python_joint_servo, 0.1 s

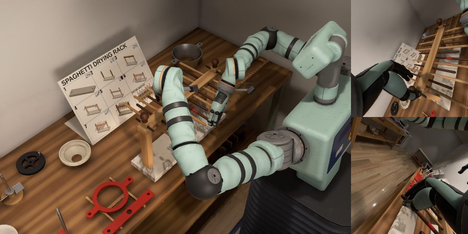R joints 100 25 -66 106 104 -64 28, 333 172 241, 0 10 -99, -6 99 10, 6, tips 12 34 104, 18 53 106, 4 52 108. L joints 79 104 -39 109 140 -90 31, 440 332 386, 0 0 -100, -87 50 0, 35, tips 12 -16 105, 18 -63 105, 4 -63 105. Torso joints 223. Base. Camera -174 992 1250, 45 -53 -72, -76 -65 1
right.servo_j([1.742, 0.428, -1.146, 1.846, 1.820, -1.108, 0.485])
right.gripper.move(0.006)
right.move_thumb(0.012, 0.034, 0.104)
right.move_index(0.018, 0.053, 0.106)
right.move_middle(0.004, 0.052, 0.108)
left.servo_j([1.387, 1.810, -0.674, 1.905, 2.447, -1.564, 0.548])
left.gripper.move(0.035)
left.move_thumb(0.012, -0.016, 0.105)
left.move_index(0.018, -0.063, 0.105)
left.move_middle(0.004, -0.063, 0.105)
torso.move(0.223)
base.move(0.000, 0.000, 0.000)

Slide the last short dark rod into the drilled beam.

right.servo_j([1.732, 0.430, -1.127, 1.812, 1.882, -1.117, 0.432])
right.gripper.move(0.000)
right.move_thumb(0.013, 0.041, 0.102)
right.move_index(0.018, 0.050, 0.105)
right.move_middle(0.004, 0.048, 0.106)
left.servo_j([1.387, 1.809, -0.674, 1.905, 2.447, -1.565, 0.548])
left.gripper.move(0.034)
left.move_thumb(0.012, -0.015, 0.104)
left.move_index(0.018, -0.063, 0.106)
left.move_middle(0.003, -0.063, 0.106)
